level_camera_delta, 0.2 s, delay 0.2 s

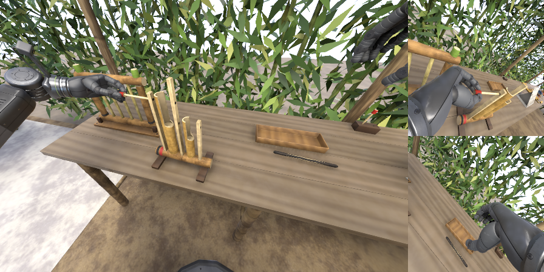R 322 79 278, -4 97 26, -11 -26 96, 58, tips 15 10 124, 21 83 125, 4 83 125, -12 83 121, -28 86 109. L -281 197 430, 91 32 -27, -28 0 -96, 7, tips 15 -36 124, 21 -58 125, 3 -59 125, -13 -53 121, -27 -55 110. Base. Camera 491, -1 68 74, 100 1 0

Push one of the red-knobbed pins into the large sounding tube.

R500500500500500500501i500500500m500500500r500500500 L511500497500500500493t500491497i500505498m501505498r500500500l500500500 B500500500
